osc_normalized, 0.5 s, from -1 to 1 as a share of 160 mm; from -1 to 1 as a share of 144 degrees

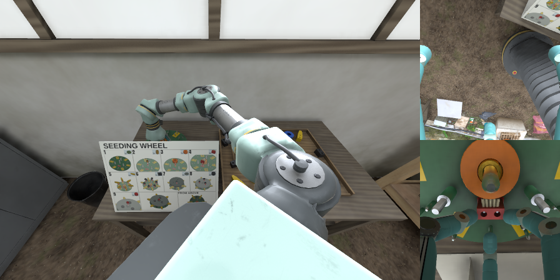R 589 -265 865, -6 6 -100, -98 -17 5, 31, tips 0 -26 146, 23 14 146, -16 9 144. L 496 190 1209, 0 0 -100, 0 -100 0, 142, tips 0 82 147, 71 -41 147, -71 -41 147. Base. Head -50 46. Camera 78 -62 1443, 44 -53 -72, -77 -64 0

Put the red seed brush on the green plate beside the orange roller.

[0.000, 0.000, 0.000, 0.000, 0.000, 0.000, 0.42, 0.000, -0.018, 0.001, 0.017, 0.004, 0.001, -0.045, 0.024, 0.006, 0.002, 0.001, -0.001, 0.000, 0.000, 0.000, -1.00, 0.000, 0.000, 0.000, 0.000, 0.000, 0.000, 0.000, 0.000, 0.000, 0.000, 0.000, 0.000, 0.000, 0.000]
